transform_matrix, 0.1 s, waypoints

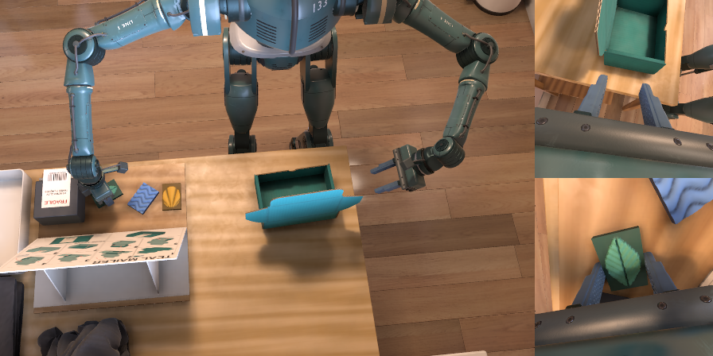R 389 -549 780, 0 0 -100, 87 49 0, 54. L 457 215 918, 4 -71 -70, -100 -5 0, 45. Base. Camera 965 -155 2323, -36 5 -93, 8 100 2
right matrix: -0.486 0.874 -0.001 0.389 0.874 0.486 0.001 -0.549 0.001 -0.001 -1.000 0.780; gripper: 0.054
left matrix: 0.041 -0.999 0.035 0.457 -0.702 -0.054 -0.710 0.215 0.711 0.005 -0.703 0.918; gripper: 0.045
base: 0.000 0.000 0.000

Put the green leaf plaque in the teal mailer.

right matrix: -0.492 0.871 -0.001 0.390 0.871 0.492 0.012 -0.547 0.011 0.005 -1.000 0.783; gripper: 0.049
left matrix: 0.042 -0.999 0.035 0.458 -0.702 -0.054 -0.710 0.215 0.711 0.005 -0.703 0.918
base: 0.000 0.001 0.000
